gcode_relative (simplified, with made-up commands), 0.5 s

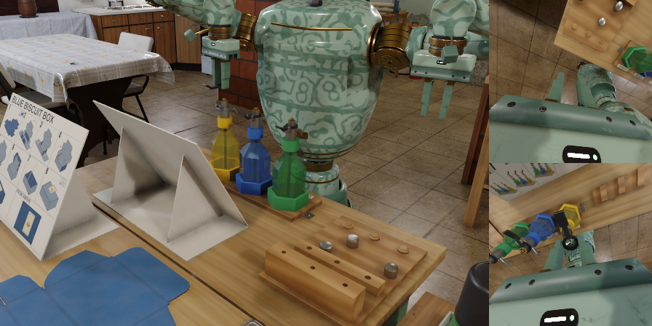R 381 -143 290, 0 0 -100, -33 -94 0, 29. L 391 411 308, 1 0 -100, -1 -100 0, 25. Base. Camera 1355 536 590, -77 -48 -42, -53 85 1

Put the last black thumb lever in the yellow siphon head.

T1 G91 G1 X0.1 Y5.8 Z-9.9 A0.0 B0.0 C0.0 S19.4
